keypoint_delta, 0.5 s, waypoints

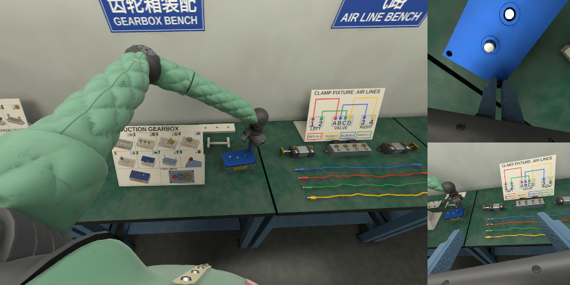R 654 214 107, -17 50 85, 98 -1 20, 110. L 197 696 601, -1 100 0, -50 0 87, 9. Base. Head 16 47. Camera 1586, 0 74 68, 100 1 0

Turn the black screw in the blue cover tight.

R500500500500500500500500500 L500501500509499494492499505 B500500500 E500500
